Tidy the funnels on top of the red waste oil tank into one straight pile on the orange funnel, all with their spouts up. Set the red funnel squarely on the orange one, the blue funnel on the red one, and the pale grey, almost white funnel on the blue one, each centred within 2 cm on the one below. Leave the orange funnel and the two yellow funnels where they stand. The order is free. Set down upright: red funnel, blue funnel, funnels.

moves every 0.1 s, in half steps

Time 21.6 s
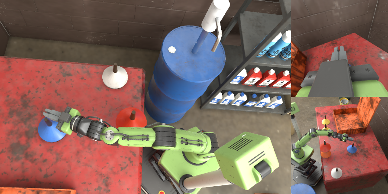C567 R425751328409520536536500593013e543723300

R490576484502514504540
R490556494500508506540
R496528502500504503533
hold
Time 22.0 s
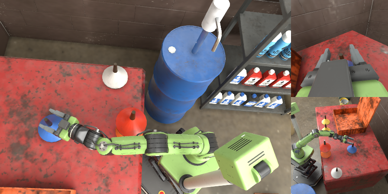C567 R423762326410518541541500591068e537731296

R503496500
hold
hold
R493510505
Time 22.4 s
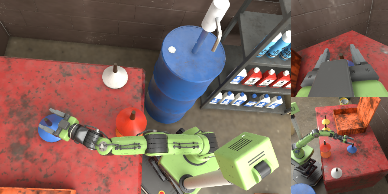C567 R423762326410518541541500591068e537732296

R484526510
R471546515
R466550516
R471544515502502501500
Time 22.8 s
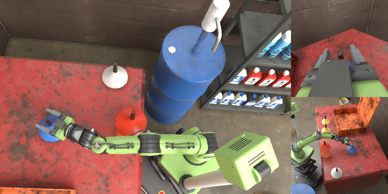C567 R416771329411518541542500591068e531741298

R484528510
R495512503500500503500
hold
hold
